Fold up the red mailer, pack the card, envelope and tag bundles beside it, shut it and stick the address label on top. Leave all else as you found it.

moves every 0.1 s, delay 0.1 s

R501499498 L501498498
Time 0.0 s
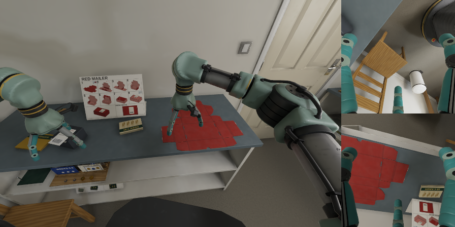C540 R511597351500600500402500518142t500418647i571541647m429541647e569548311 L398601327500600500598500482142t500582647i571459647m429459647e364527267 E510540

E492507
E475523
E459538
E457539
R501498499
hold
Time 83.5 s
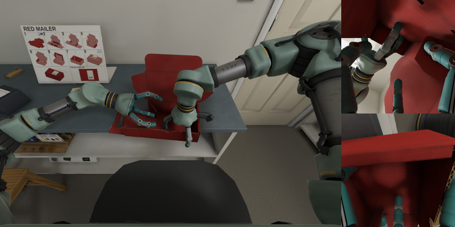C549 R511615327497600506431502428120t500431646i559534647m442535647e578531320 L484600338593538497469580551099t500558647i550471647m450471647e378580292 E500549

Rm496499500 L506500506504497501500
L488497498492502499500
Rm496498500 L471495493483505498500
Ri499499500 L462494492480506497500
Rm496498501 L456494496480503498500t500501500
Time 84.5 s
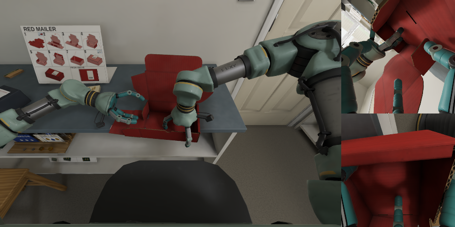C549 R511616327498600506431503427120t500431647i558533647m442534646e577531320 L460598336593535490468592522099t500558647i550471647m450471647e369575282 E500549

Rt500505501i501500499 L462498458485498501500
L477500450488500501500
Ri501501500 L495500452492501501500
L510501460494501501500
L523501471
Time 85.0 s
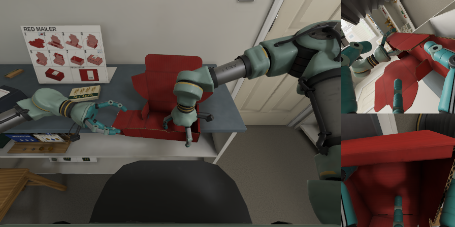C549 R511616327498600506431503427121t500431647i559534646m442534646e577531320 L451598319593534486466594507099t500558647i550471647m450471647e361570268 E500549

Rt500506501 L530502481498501500500
Rm494498501 L526501496
L518501510
L510500524
L507499533
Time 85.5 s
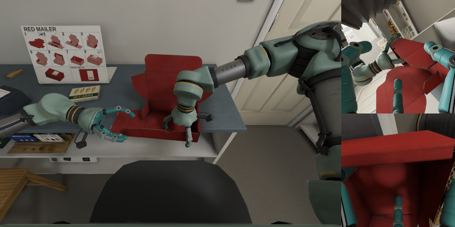C549 R511616327497600506431502427121t500432646i559535646m441534647e577531320 L459599316593534484466594506099t500558647i550471647m450471647e361571270 E500549

Ri499499501 L511499536
Rm494497500 L516499535
L523499531
L529499526
L534499518
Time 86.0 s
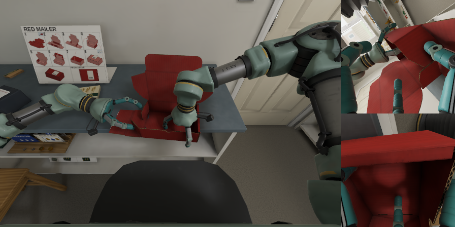C549 R511616327497600506431502427120t500431646i559534647m441534646e577531320 L466598330593534484467594506099t500558647i550471647m450471647e370575283 E500549

Rt500506502 L537499511
L538499502
Rt500507502 L537499495
L534500487
L530500481500501500500
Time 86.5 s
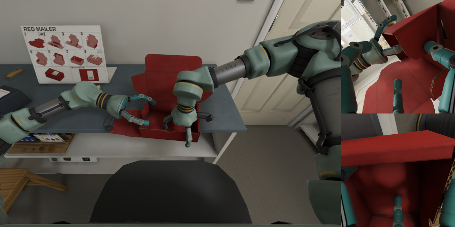C549 R511616327498600506432503427120t500432647i559534647m441534646e577531320 L479598331593534484466594506100t500558647i550471647m450471647e376578290 E500549

L524500477500502500500
L517500479500503500500
L502500494
L487499512500499500500
L473499524
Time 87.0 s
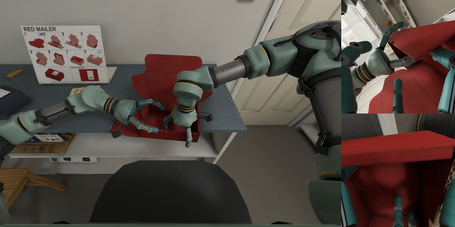C549 R511616327498600506432503427120t500432647i559534647m441534646e577531320 L484598325592535482466594507099t500558647i550471647m450471647e376579291 E500549

Rm494496501 L464498525500497499500
Ri500500499 L457497519500497499500
Rt500507501 L451497512501496497500
L444495506503494495500
Ri501500500 L440494501505492493500
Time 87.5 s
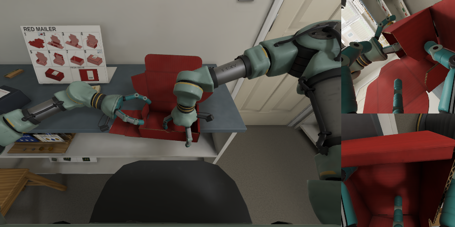C549 R511616327497600506432502427120t500432646i558534646m441534647e577531320 L468597333594532487468595506099t500558647i550471647m450471647e371576284 E500549

L440496492504491492500
L444499481503491491500
L450504467499492491500
L456507455497493491500
Rt500508502 L460510448495495491500
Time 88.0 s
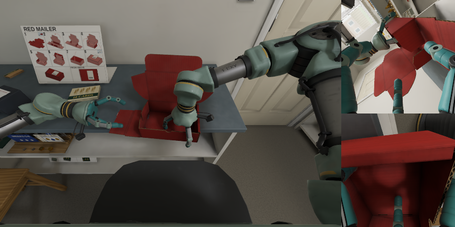C549 R511616327497600506432502427121t500432646i559534646m441534647e578531320 L447597325598522499478597506099t500558647i550471647m450471647e360572263 E500549

L465510447495496491500
L475508461496497494500
L486504478497498496500
hold
hold
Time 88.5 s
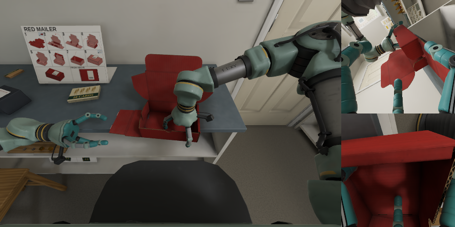C549 R511616327497600506432502427121t500431647i559534646m441534647e578531320 L437600311599514503486599500099t500558647i550471647m450471647e355565250 E500549

L501500500
hold
Rm494496500 L499504500
L489520500500499499500
L478540500500498498500
Rt500509502 L469556499500497497500
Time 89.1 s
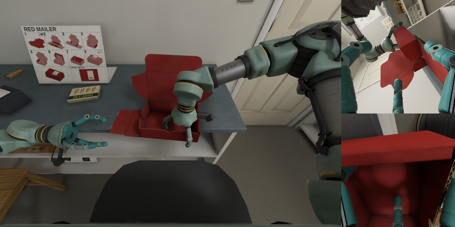C549 R511616327498600506432503427121t500431647i559534646m441534646e577531320 L434604311599513503487599500099t500558647i550471647m450471647e355566250 E500549

L467563499500497496500
L473560501500497497500
L484553504e510532515
L501540507500498499500
L516527508
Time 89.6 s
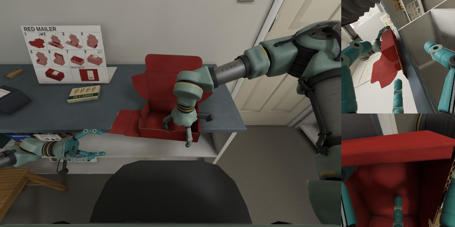C549 R511616327498600506432503427121t500431647i559534646m441534646e577531320 L425625311599509507491600499099t500558647i550471647m450471647e357576252 E500549

Rt500510501 L528515507
Rm494496501 L533505505
L527490503500500501500
L517476502
Rt500510502 L507465502500500502500
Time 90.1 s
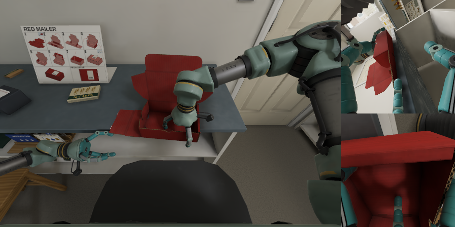C549 R511616327497600506432502427121t500432646i559534646m441534646e577531320 L435627313599509507491600500099t500558647i550471647m450471647e359580255 E500549

Ri499500501 L504460502m499500499
L507460504499502503500
L511461505499504505500m499499499
L516462507500506506500m499498500
L519463507500508507500m499497500
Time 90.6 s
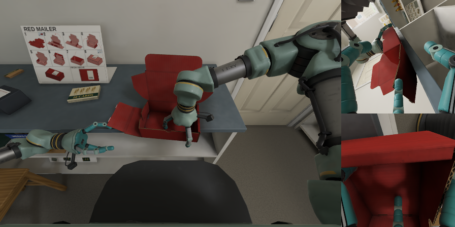C549 R511616327497600506432503427121t500432646i559534647m441534646e578531320 L438613315599514504486599499099t500558647i550471647m451473646e357572254 E500549

L523466509500510508500m498497500
L527470510501512509500m498496500
L528475512503513510500
L526480513505514509500
L519487514510515506500
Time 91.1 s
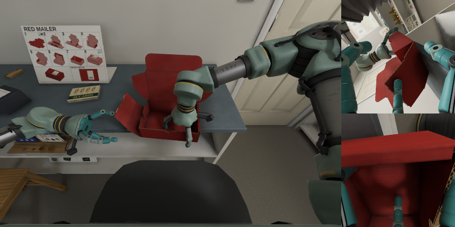C549 R511616327497600506432503427121t500432646i559534647m441534646e578531320 L446602317597524492477597503100t500558647i550471647m450471646e358571260 E500549

L513494516514515503500
Rt500511502i499499499m495496501 L508499517518516501500
L505501518520516500500
L504502519520516499500
L504502518520516499500
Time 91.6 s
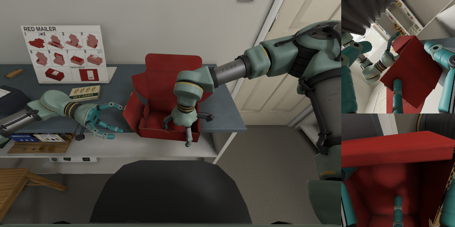C549 R511616327498600506432503427120t500432646i558534646m441534646e577531320 L450601323592531476477592531100t500558647i550471647m450470646e365575275 E500549

Ri501500500 L505502518520516499500m498499501
L505502518521516500500m498500501
L505502518521516500500
Ri501500501m495495501 L505502518521515500500m498501500
L505502518520515500500
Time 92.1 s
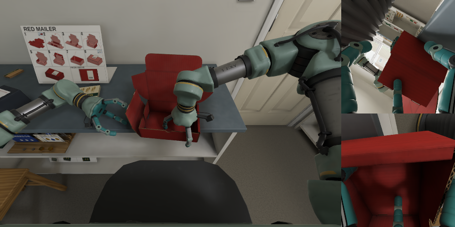C549 R511616327498600506432503427120t500432647i559534646m441534646e577531320 L452602330586538467488580559100t500558647i550471647m449470647e372577286 E500549

L505502518520516499500
L504502518520516500500
L504502517520516500500m499501499
L504501517520516500500
Ri499499500 L505501517520516499500
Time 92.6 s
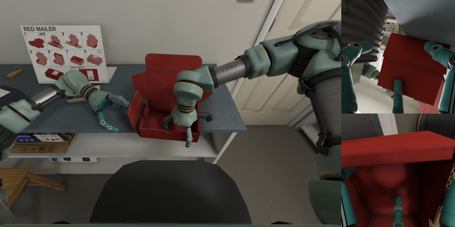C549 R511616327498600506432503427121t500432647i560534647m441534646e577531320 L453603336580546461502563578100t500558647i550471647m449471647e377575293 E500549

L506501518520515498500
L508500519520515497500
L510500520520515495500
L511499521520515494500
L512499521519516493500
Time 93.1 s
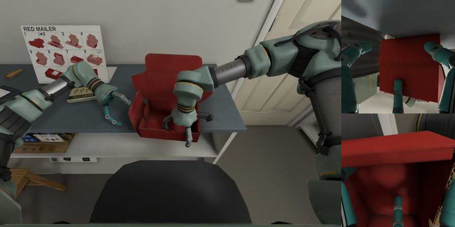C549 R511616327498600506432503427120t500432647i559534647m441534646e577531320 L456603343573554458524536590100t500558647i550471647m449471646e386572303 E500549

L513499520518515492500
Rm495494501 L515500515513515491500
L517501510508515490500m500501501
Rt500510502 L518503506503517489500
L518504505500518488500
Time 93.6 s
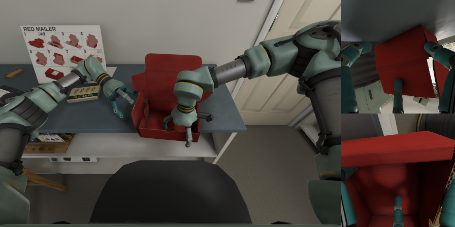C549 R511616327498600506432503427120t500432647i559534647m441534646e577531320 L460603348571553454544518588100t500558647i550471647m449471647e393571309 E500549

L516504505499518488500
Rm496494501 L514504504500515489500
Ri499500500 L510502501502510493500
L507501498505505498500
L504501494505498503500
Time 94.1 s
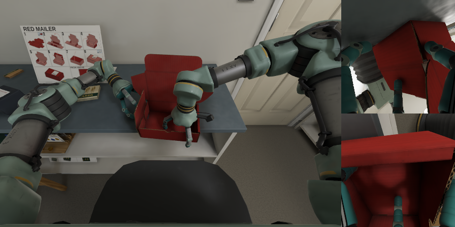C549 R511616327498600506432503427120t500432647i558534647m441534646e577531319 L465605349567543440563510577101t500558647i550471647m449471647e408570317 E500549

L504501492505494506500m501501500
L503501493503493505500
Ri501500500 L503501495t500498500m501501499
hold
hold
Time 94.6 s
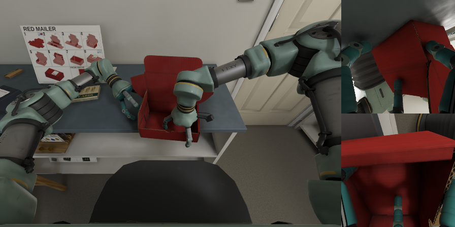C549 R511616327498600506432503427120t500432647i558534647m441534646e577531320 L467605347568550446558508581101t500560646i550471647m450471646e402571314 E500549

L501501499499500501500t500496500
hold
Lt500496501m501501501
Rt500509502 L501501498500500501500t500497501i497502500m505504501
L503501498501497501500t500499501i490506500m511507501
L505500497501494501500t500499500i490506500
L506500497502491501500i490506500m510507500
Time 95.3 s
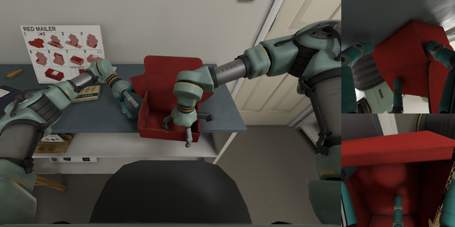C549 R511616327498600506432503427121t500432647i559534647m441534646e577531319 L467605347569550448556508582091t500560647i543476647m456473647e400572313 E500549

L507499498502490502500i489506500m510507500
L508499499501489502500i490506500
Rm497494501 L508500500500488501500i495502500m509508500
L508500501499488501500i496502500m509509500
L507501502499488501500t500496500i499500500m505508500
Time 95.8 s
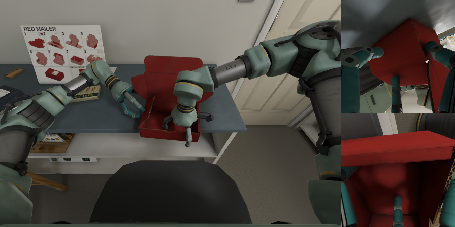C549 R511616327498600506432503427121t500431647i559534647m441534646e577531320 L469604347575551458544508589079t500559646i532481647m463473647e395575309 E500549

L507501503498488500500t500486500i487508496m510511497
L506501503498489499500t500475498i476514490m521518492
L505501503497489498500t500470495i469518484m530522487
L505501502497490499500t500477495i481511490m524517490
R502515499 L504501501498490500500t500479496i491505498m518512494
